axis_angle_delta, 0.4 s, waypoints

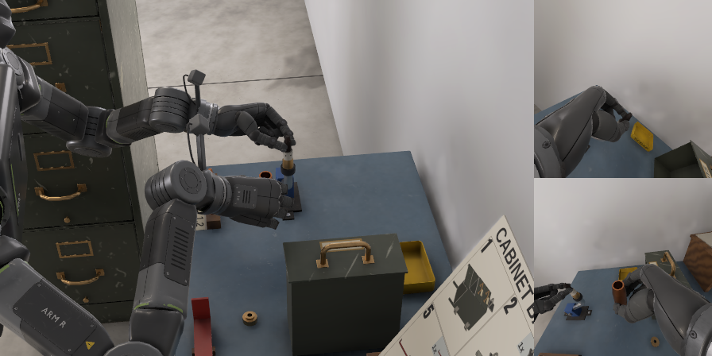R 494 -61 230, 23 68 -70, 95 -32 0, 20, tips 15 29 124, 21 64 126, 4 64 125, -12 59 122, -28 61 110. L 555 109 202, 62 -71 -34, -75 -66 0, 0, tips 13 -39 122, 16 -59 126, 6 -44 67, -9 -40 60, -21 -39 54. Base. Camera 355 -1179 1185, 10 77 -63, 99 -15 -3

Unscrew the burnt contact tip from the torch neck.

right position: 0.0 0.0 0.0; rotation: -0.95 0.31 0.09 0.1; gripper: 0.5; thumb: 0.2 1.6 -0.4; index: -0.1 -1.1 -0.3; middle: 0.0 -0.5 -0.2; ring: 0.0 0.0 0.0
left position: -0.1 -0.1 0.1; rotation: 0.02 0.00 1.00 18.7; thumb: 0.8 -3.5 -2.0; index: 0.9 4.2 -2.8; middle: 0.0 0.0 -0.3; ring: 0.0 0.0 -0.1; little: 0.0 -0.1 -0.2
base: 0.0 0.0 0.0
